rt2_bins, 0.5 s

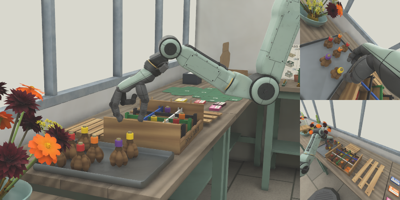R 619 -43 142, 0 0 -100, 97 -25 0, 48, tips 19 23 149, 31 90 150, 8 91 150, -13 48 79. Base. Camera 776 1284 467, -16 -97 -20, -99 16 1

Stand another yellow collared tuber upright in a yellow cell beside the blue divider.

0 130 134 88 128 128 128 195 128 134 128 128 120 128 128 122 128 128 128 128 128 128 128
